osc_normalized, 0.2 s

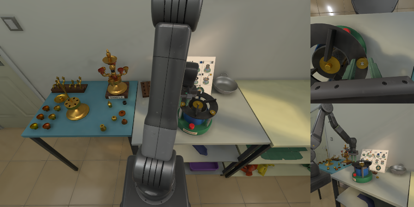R 449 -159 972, 0 0 -100, -5 100 0, 31. Base. Head 0 48. Camera -90 -1 1575, 67 0 -74, 0 -100 0

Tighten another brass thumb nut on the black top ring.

[0.000, 0.000, 0.000, 0.000, 0.000, 0.000, 0.20, 0.000, 0.000, 0.000, 0.000, 0.000]
